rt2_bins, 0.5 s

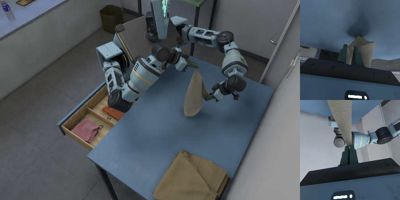R 489 15 1178, 35 77 -54, -91 42 0, 3. L 542 99 928, -50 -29 -81, 43 -90 5, 18. Base. Camera 1080 -635 1962, -53 34 -77, 56 83 -3

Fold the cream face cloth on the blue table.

0 128 128 128 128 128 128 251 128 128 128 128 128 128 235 128 128 128
